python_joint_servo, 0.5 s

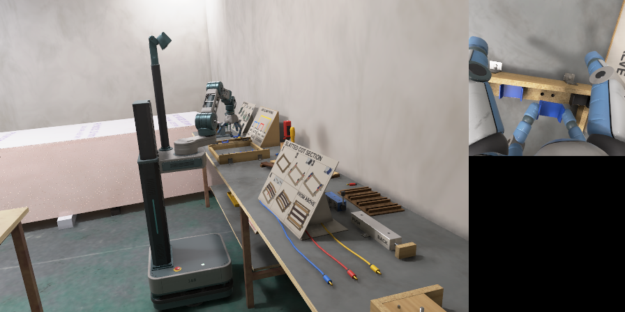R joints -28 -31 38 81 -2 52 94, 455 512 105, 6 15 -99, 84 -55 -3, 151, tips 0 -118 142, 93 0 158, 0 51 158, -31 0 157. Torso joints 572. Base. Camera -42 -2009 597, 19 95 -25, 98 -21 -7
arm.servo_j([-0.495, -0.534, 0.659, 1.412, -0.042, 0.908, 1.648])
arm.gripper.move(0.151)
arm.move_thumb(0.000, -0.118, 0.142)
arm.move_index(0.093, 0.000, 0.158)
arm.move_middle(0.000, 0.051, 0.158)
arm.move_ring(-0.031, 0.000, 0.157)
torso.move(0.572)
base.move(0.000, 0.000, 0.000)

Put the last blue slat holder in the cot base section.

arm.servo_j([-0.494, -0.534, 0.668, 1.416, -0.046, 0.894, 1.649])
arm.gripper.move(0.135)
arm.move_thumb(0.000, -0.118, 0.143)
arm.move_middle(0.000, 0.032, 0.154)
arm.move_ring(-0.017, 0.000, 0.152)
